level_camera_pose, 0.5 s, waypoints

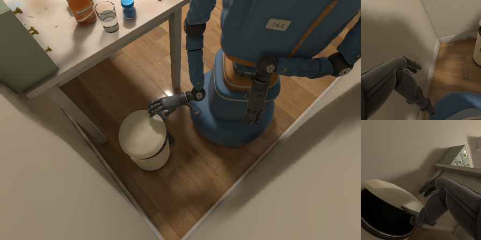R -101 922 443, -65 74 -19, -71 -67 -21, 67, tips 17 5 124, 27 88 125, 6 89 125, -16 89 121. L 300 813 417, 1 99 13, 5 -13 99, 96, tips 17 13 122, 29 -106 123, 6 -107 125, -18 -107 121. Camera 1365, 1 91 41, 100 -1 0
R475731361435574481429433479067t500500500i500500500m500500500r500500500 L575703354501599513505487599096t500500500i500500500m500500500r500500500

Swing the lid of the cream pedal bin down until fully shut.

R475731361435574481430432479065t501501500m500499500 L575710355501599515505485599096
